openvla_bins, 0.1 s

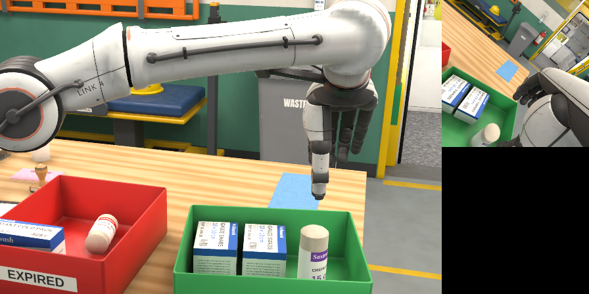R 161 38 952, -1 91 41, 16 -41 90, 95, tips 21 8 176, 29 124 178, 6 124 177, -18 125 173, -39 128 155. Camera 615, 2 -94 -34

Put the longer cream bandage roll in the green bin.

done
